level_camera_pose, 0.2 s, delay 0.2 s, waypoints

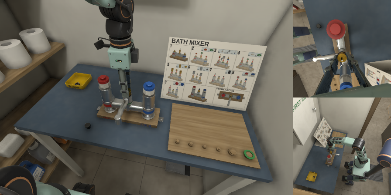R -74 367 406, 0 100 -1, 10 1 100, 32. Base. Camera 528, 1 71 70, 100 -2 0
R482592351500600499510501600032 B500500500

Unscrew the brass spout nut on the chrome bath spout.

R482592351500600500424500565000
